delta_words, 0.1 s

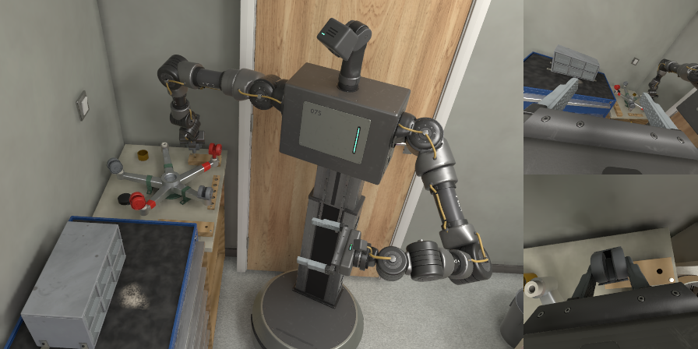R -260 1273 1706, -2 84 54, 100 0 5, 48. L 161 877 783, -92 7 38, 36 -23 90, 110. Base. Camera 1360, 3 64 76, 100 -4 0

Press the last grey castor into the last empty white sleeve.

R left 14 up 45 away 5 tipaway 1 cw 4 close 10 L right 1
